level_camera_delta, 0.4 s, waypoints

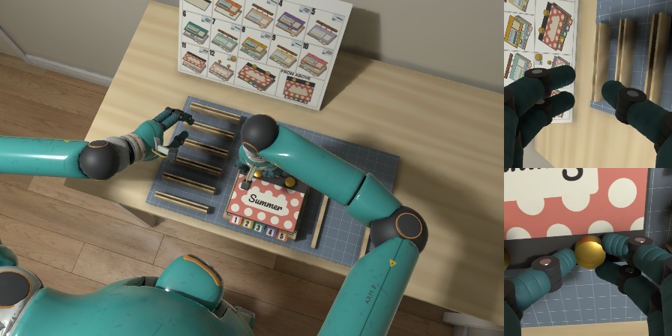R 14 937 290, 1 100 0, -94 1 34, 16, tips 0 -18 145, 12 18 146, -12 13 146. L -160 863 371, 52 64 56, -19 73 -66, 20, tips 0 19 146, 12 -18 147, -12 -18 147. Base. Camera 1839, 0 95 30, 100 0 0

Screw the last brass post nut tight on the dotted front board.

R500500499499428500512t500493500i500507500m500509500 L500500500500500500500t500501500i500500500m500500500 B500500500
